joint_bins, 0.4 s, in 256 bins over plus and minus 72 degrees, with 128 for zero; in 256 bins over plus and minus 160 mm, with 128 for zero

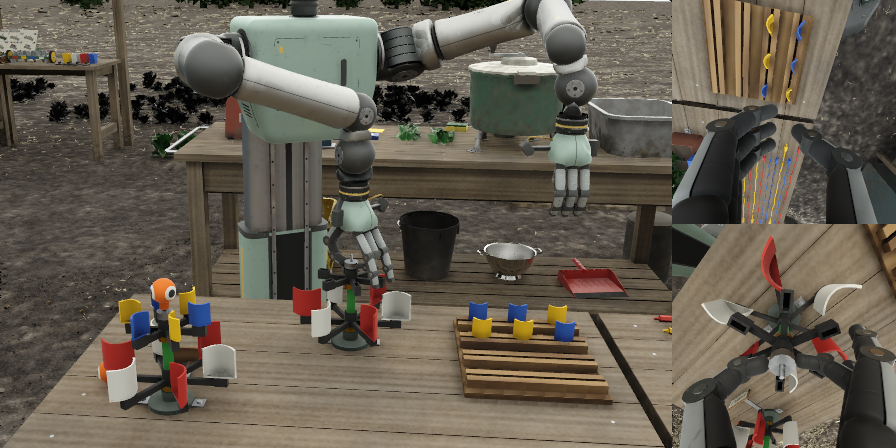R joints 96 15 -109 113 -72 -2 160, 414 -35 1006, -1 -1 -100, 90 43 -1, 26, tips 0 -24 129, 23 79 145, 0 19 131, -23 78 145. L joints 121 48 -127 93 -76 19 109, 558 356 1133, 0 0 -100, -92 39 0, 17, tips 0 18 145, 23 -16 147, 0 -17 147, -23 -16 146. Torso joints 870. Base. Camera 1660 -600 1550, -87 37 -31, 39 92 1

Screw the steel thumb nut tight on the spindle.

130 127 123 128 133 128 92 82 128 126 128 128 142 119 128 134 128 128 146 117 127 128 128 128 129 127 128 34 128 128 128 128 128 128 128 128 128 128 128 128 133 128 128 128
